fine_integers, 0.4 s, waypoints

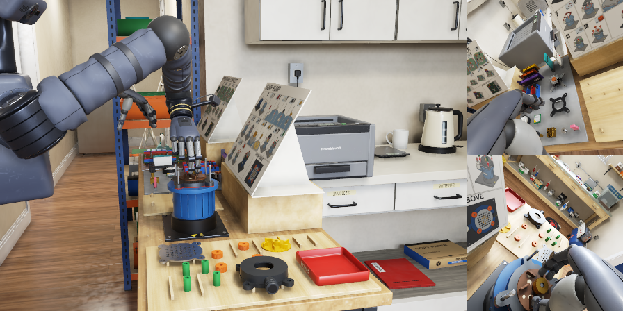R 476 -79 172, -1 -4 -100, -29 -96 4, 33, tips 15 23 125, 24 71 125, 6 71 125, -10 41 66, -21 39 59. L 471 306 240, 0 0 -100, -100 0 0, 96, tips 15 12 123, 21 -106 124, 4 -106 125, -13 -107 122, -28 -104 102. Base. Camera -62 -1149 446, 52 83 -20, 85 -53 -1
47563,-7892,17160,30687,-4566,-121,3348,1527,2258,12463,2356,7106,12539,590,7106,12537,-978,4057,6630,-2127,3861,5926,47134,30551,24000,22212,-22209,-7,9600,1509,1200,12309,2107,-10566,12423,400,-10620,12530,-1251,-10689,12155,-2812,-10440,10220,0,0,0

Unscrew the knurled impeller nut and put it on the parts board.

47591,-7985,17032,30688,-4553,-134,2362,1526,2816,12466,2356,6606,12539,590,6606,12537,-982,4064,6649,-2107,3859,5924,47137,30518,23998,22213,-22212,-10,9600,1510,1197,12310,2107,-10566,12423,400,-10620,12530,-1251,-10689,12155,-2812,-10440,10220,1,23,1
